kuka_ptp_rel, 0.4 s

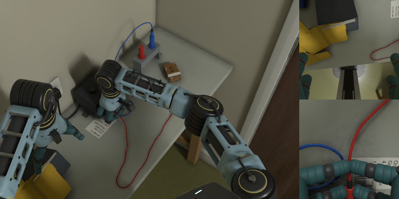R joints 70 32 -64 59 68 -94 -76, 599 -266 20, 0 1 -100, -14 99 0, 0, tips 19 -4 108, 19 5 108, -19 11 108, -19 -9 107. L joints 121 6 -101 64 -60 97 -33, 496 -1 270, 0 0 -100, 0 -100 0, 112, tips 19 66 131, 19 -66 131, -19 -66 131, -19 66 131. Torso joints 654. Base. Camera 26 138 1093, 41 -41 -82, -71 -70 0

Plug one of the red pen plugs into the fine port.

R: PTP_REL {A1 0.68, A2 -1.95, A3 -0.21, A4 -3.69, A5 -0.34, A6 0.58, A7 -1.51}
L: PTP_REL {A1 -0.33, A2 -0.40, A3 -0.13, A4 -0.97, A5 -0.09, A6 0.12, A7 -0.57}
SET_base({forward -0.3, left 0.0, turn_left -0.04})
